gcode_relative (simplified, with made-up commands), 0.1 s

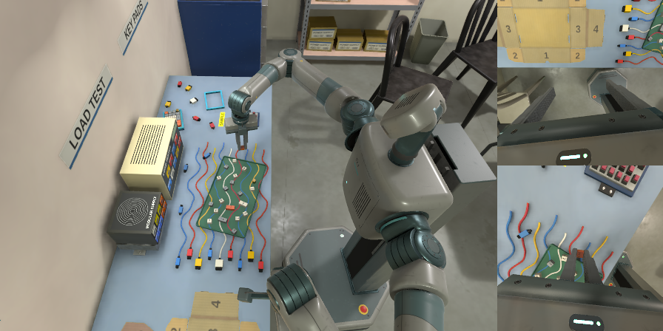R 468 -389 59, -1 1 -100, -100 -9 1, 16. L 429 336 273, 0 0 -100, 0 -100 0, 128. Base. Camera 512 476 1119, -5 -58 -81, -100 10 -1

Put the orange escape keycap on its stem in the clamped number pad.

T1 G91 G1 X1.4 Y-23.9 Z-0.1 A0.1 B0.0 C-1.3 S12.1
